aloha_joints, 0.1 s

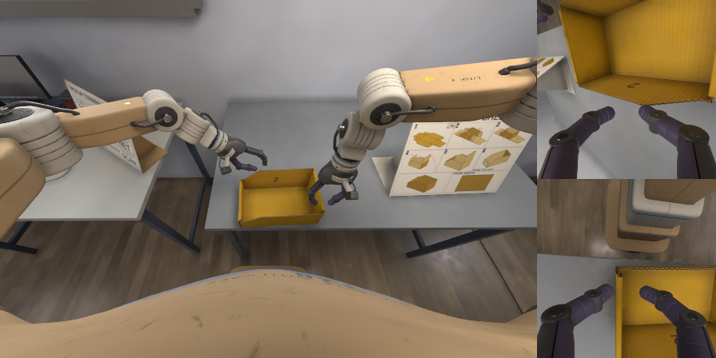R joints 95 23 -108 104 -69 11 78, 324 -161 947, -18 9 -98, -3 99 10, 30, tips 0 -23 146, 0 23 146. L joints 76 24 -92 79 -45 10 55, 455 33 948, 7 -65 -75, 0 76 -66, 27, tips 0 22 147, 0 -21 147. Torso joints 579. Base. Head 0 57. Camera 89 1 1435, 54 0 -84, 0 -100 0
[1.327, 0.421, -1.597, 1.387, -0.780, 0.167, 0.960, 0.21, 0.000, 0.022, 0.147, 0.000, -0.021, 0.147, 1.664, 0.403, -1.888, 1.818, -1.211, 0.195, 1.367, 0.24, 0.000, -0.023, 0.146, 0.000, 0.023, 0.146, 0.579, 0.000, 0.000, 0.000, -0.001, 0.995]

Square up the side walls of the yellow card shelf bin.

[1.398, 0.160, -1.674, 1.029, -0.862, 0.240, 0.937, 0.21, 0.000, 0.021, 0.146, 0.000, -0.021, 0.147, 1.610, 0.490, -1.834, 2.056, -1.123, 0.064, 1.511, 0.24, 0.000, -0.024, 0.146, 0.000, 0.023, 0.146, 0.578, 0.000, 0.000, 0.000, -0.001, 0.995]
